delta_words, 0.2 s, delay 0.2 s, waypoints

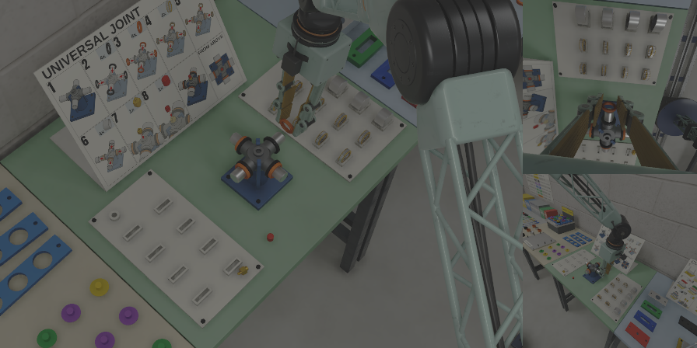R 105 1241 882, -11 99 -11, 70 0 -71, 35. Base. Camera 1359, 3 86 51, 100 -3 0

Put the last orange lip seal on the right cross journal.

R left 2 down 12 near 7 ccw 2 close 9 B500500500
